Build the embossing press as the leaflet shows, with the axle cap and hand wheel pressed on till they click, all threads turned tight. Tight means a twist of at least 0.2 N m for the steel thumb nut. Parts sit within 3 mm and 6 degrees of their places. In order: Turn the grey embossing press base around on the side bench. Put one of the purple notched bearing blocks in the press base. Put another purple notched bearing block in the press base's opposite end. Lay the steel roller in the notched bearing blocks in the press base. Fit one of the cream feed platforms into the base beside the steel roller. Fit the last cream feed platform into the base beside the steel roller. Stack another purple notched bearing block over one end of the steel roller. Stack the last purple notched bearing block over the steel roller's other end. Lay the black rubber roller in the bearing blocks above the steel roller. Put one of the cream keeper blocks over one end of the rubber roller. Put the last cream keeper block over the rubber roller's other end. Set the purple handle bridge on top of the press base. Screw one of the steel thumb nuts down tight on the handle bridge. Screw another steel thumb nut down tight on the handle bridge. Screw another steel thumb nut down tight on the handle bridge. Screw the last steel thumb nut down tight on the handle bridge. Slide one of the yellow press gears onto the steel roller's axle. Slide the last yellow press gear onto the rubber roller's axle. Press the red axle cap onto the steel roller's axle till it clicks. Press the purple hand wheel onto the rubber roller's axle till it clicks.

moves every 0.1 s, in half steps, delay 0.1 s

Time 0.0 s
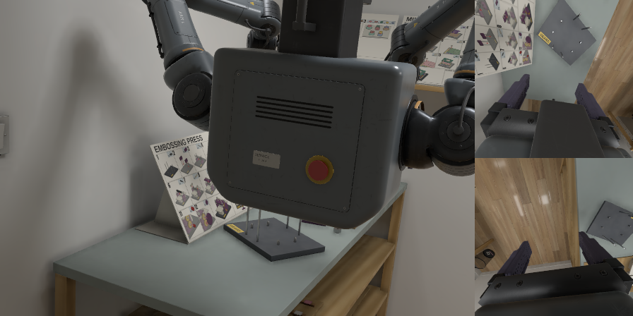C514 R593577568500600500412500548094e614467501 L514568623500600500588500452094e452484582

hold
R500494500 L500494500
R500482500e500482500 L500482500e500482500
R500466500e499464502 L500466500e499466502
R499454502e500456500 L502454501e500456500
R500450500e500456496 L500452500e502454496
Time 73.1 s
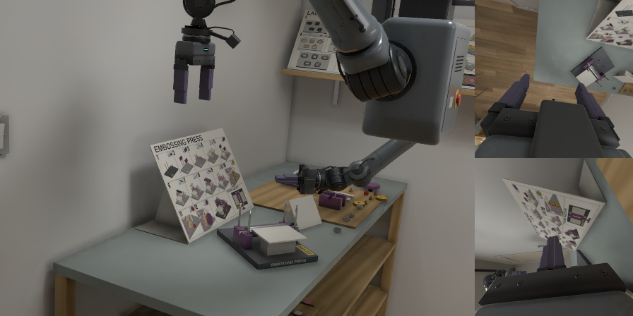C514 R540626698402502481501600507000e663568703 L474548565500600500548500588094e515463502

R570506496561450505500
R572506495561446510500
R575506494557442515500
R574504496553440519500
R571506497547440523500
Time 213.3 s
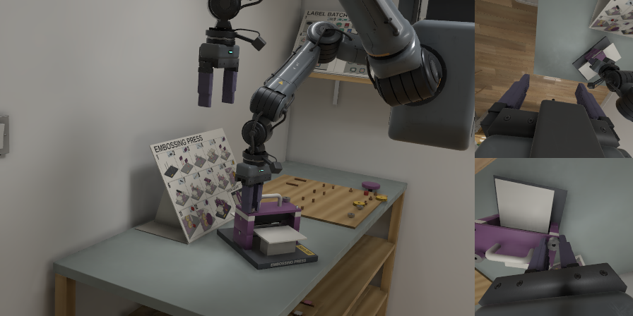C514 R515625606500600500431499428023e558510649 L488548558500600500548500588094e529463496

R500500500500614500500
R500500500500614500500
R500500500500616500500
R500500500500616500500
R500500500499614502500
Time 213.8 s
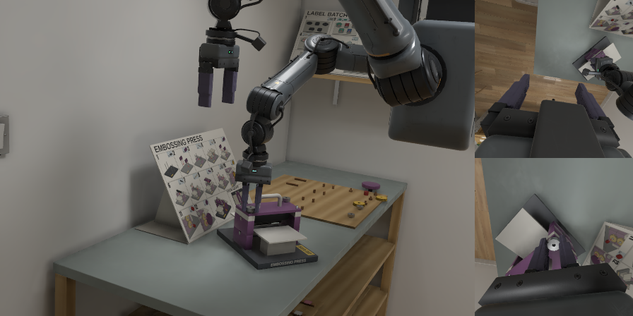C514 R515625606500600500402500521023e559520654 L488548558500600500548500588094e529463496

R498500499499616502500
R498500499499616502500
R498500499499614502500e502518505
R498500499500614500500e501498498
R498500499500614500500e501498498
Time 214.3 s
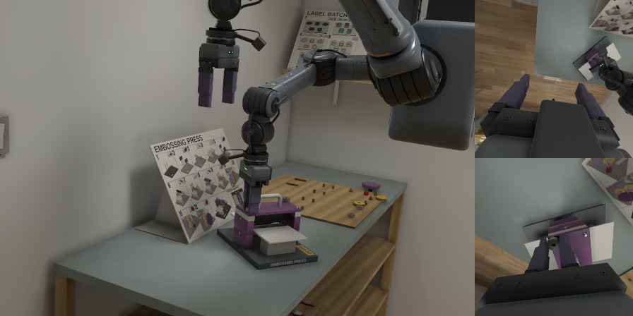C514 R515625606500600500465499593023e560528657 L488548558500600500548500588094e529463496

R497500501499616502500e501500503
R500500500499616502500e501496503
R500500500500616500500e502498501
R500500500500614500500e502502501
R500500500499614502500e501498503
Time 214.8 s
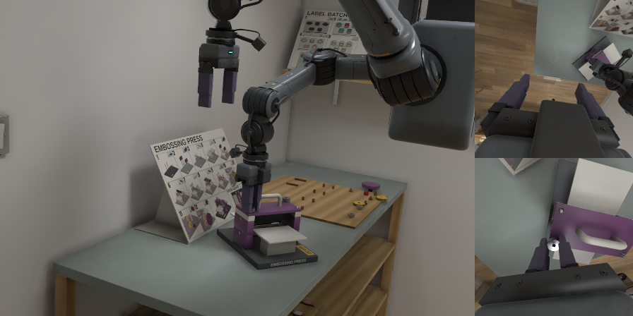C514 R515625607500600500575500566022e560528657 L488548558500600500548500588094e529463496

R500500500499616502500e499502502
R500500500499616502500e501500503
R500500500499616502500e498496499
R500500500499614502500e501500503
R500500500499614502500e499506502
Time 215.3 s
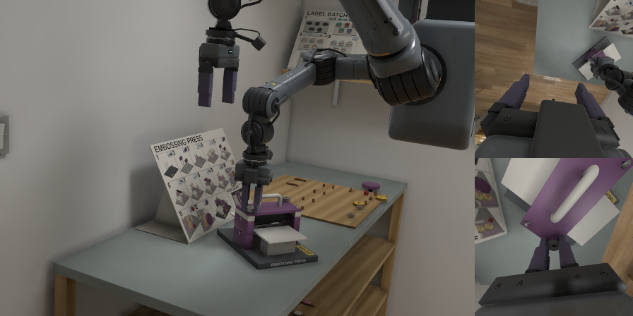C514 R515625607500600501593500463022e560528657 L488548558500600500548500588094e529463496

R498500499499616502500e500496500
R498500499499616502500e503502503
R498500499499616502500
R498500499499608502512
R498500499500566500500
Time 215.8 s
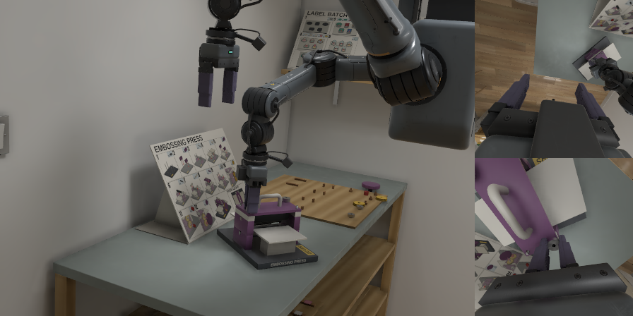C514 R515625606500600500509500400022e560530658 L488548558500600500548500588094e529463496

R498500499500522500500
hold
hold
hold
R502500501500492500500
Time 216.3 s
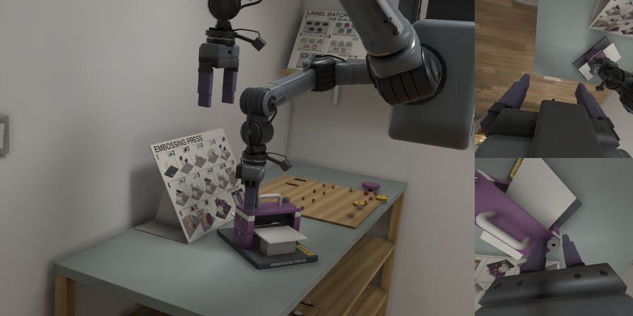C514 R515625606500600501480500402034e560533658 L488548558500600500548500588094e529463496

R500500500500452500500e498478499
R500500500500408500500e493446490
R500500500500388500500
R499500502500386500500
R500500500501384498500
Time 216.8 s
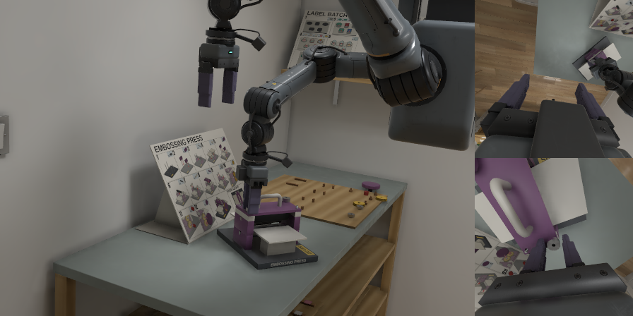C514 R515625606499600500537501407034e559525656 L488548558500600500548500588094e529463496

R500500500501384498500
R500500500500386500500
R501500503500386500500
R500500500500384500500
R500500500500384500500e500490496
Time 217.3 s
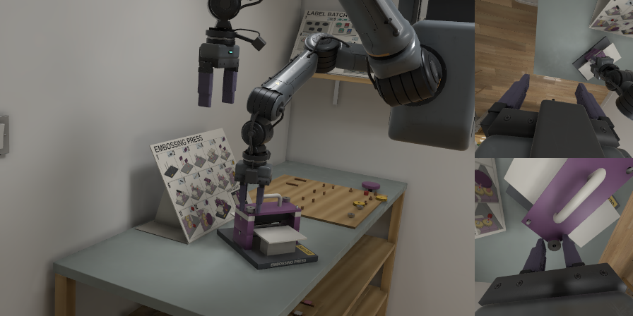C514 R515625607500600500600501491034e559517653 L488548558500600500548500588094e529463496

R500498500500386500500e500502500
R500500500500386500500e500502500
R500500500500386500500e500502500
R502500501501386498500e500506504
R500500500500384500500e500500496
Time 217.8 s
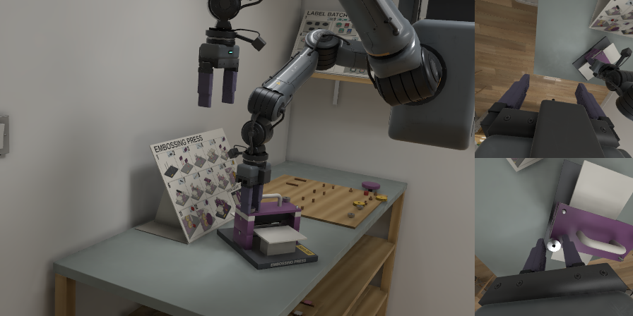C514 R515625606500600500553500585034e558515652 L488548558500600500548500588094e529463496

R500500500500384500500e500498496
R500498500500384500500e500500500
R500500500500386500500e500502500
R500502500500386500500e500500500
R500500500500384500500e500498500
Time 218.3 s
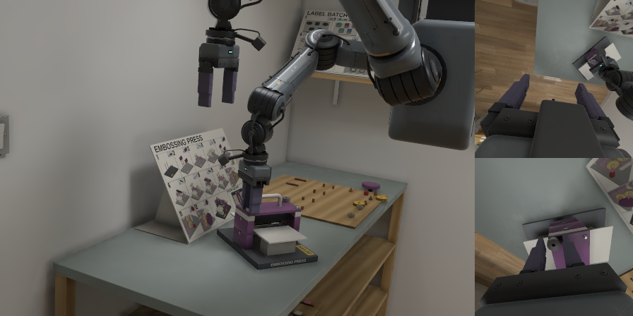C514 R515625606500600500448500586034e558515652 L488548558500600500548500588094e529463496

R500500500500384500500e500498500
R500500500500384500500e500502500
R500500500500384500500e500502500
R500500500500386500500e500494496
R499500502500386500500
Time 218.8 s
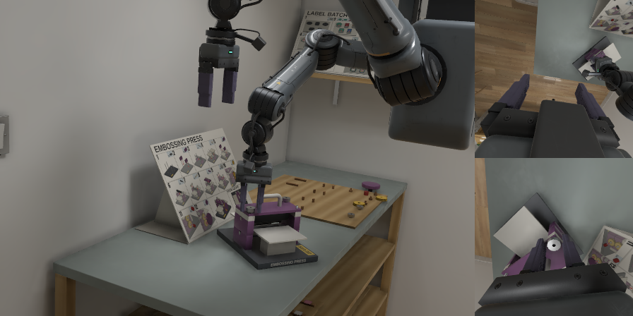C514 R515625606500600500400500503034e558515652 L488548558500600500548500588094e529463496

R500500500500392500466
R500498500500434500500
R500500500500478500500
R500500500
hold
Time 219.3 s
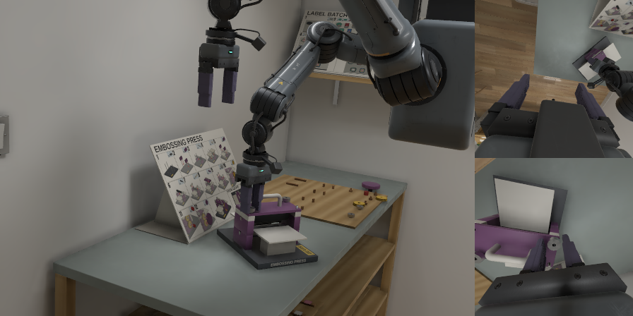C514 R515625607499600500431499427033e558510649 L488548558500600500548500588094e529463496

hold
hold
hold
R500500500501548498500
R500500500500598500500
R500500500500614500500
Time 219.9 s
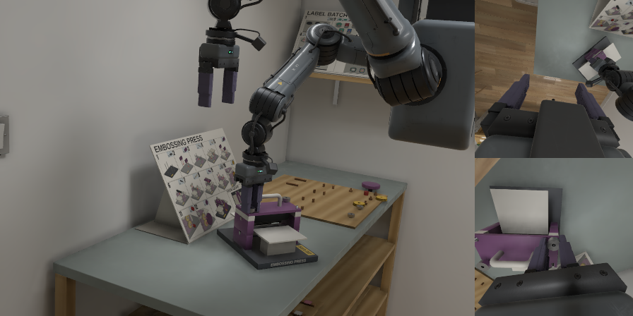C514 R515625606500600500415500447023e558512650 L488548558500600500548500588094e529463496

R500500500500614500500
R500500500500616500500
R500500500499616502500
R498500499499614502500
R498500499499614502500
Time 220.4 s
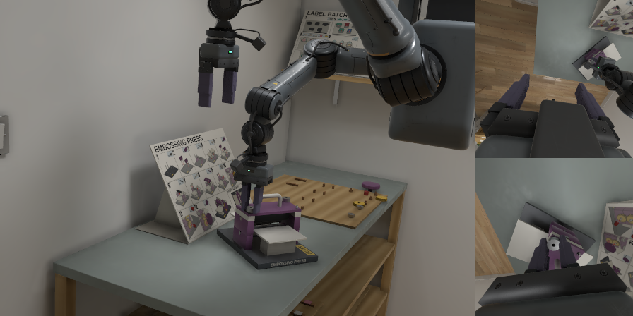C514 R515625607500600501414499552023e559522655 L488548558500600500548500588094e529463496

R498500499499616502500
R498500499499616502500e502516505
R498500499499616502500e500496500
R497500501500614500500e499496497
R497500501500614500500e499500497
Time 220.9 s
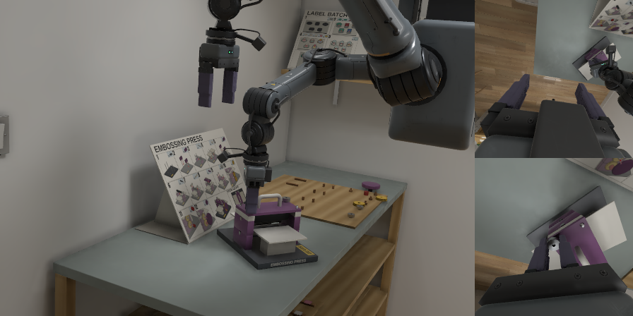C514 R515625606500600500508500600023e560528657 L488548558500600500548500588094e529463496

R499500502500616500500e500500500
R500500500499616502500e499504502
R500500500499614502500e499498502
R500500500500614500500e502496501
R500500500500616500500e500504500
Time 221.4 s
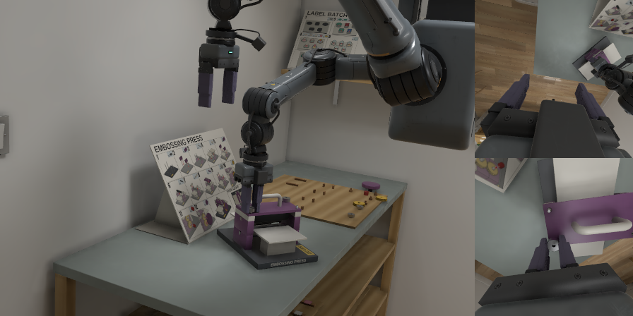C514 R515625607500600500587500549022e560528657 L488548558500600500548500588094e529463496

R500500500499616502500e499504502
R500500500499616502500e499500502
R500500500499616502500e501498503
R498500499499616502500e500498500
R498500499500614500500e501498498
